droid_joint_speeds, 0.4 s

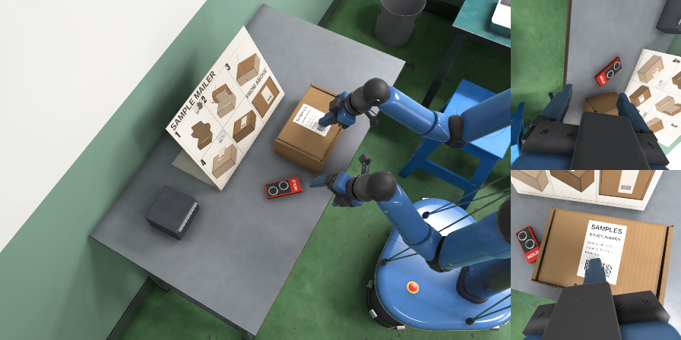R joints -23 24 104 -1 -95 1, 611 3 901, 52 19 -83, 36 -93 1, 0. L joints 1 4 137 0 -105 91, 499 222 918, 58 1 -82, 82 2 58, 84. Torso joints 574. Base. Camera 375 766 2180, 24 -36 -90, -87 -50 -3

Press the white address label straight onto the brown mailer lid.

[-0.08, 0.03, -0.02, -0.23, -0.04, 0.33, 0.55, 0.00, 0.00, 0.00, 0.00, 0.00, 0.00, 0.10, 0.000, 0.000, 0.000, 0.000]
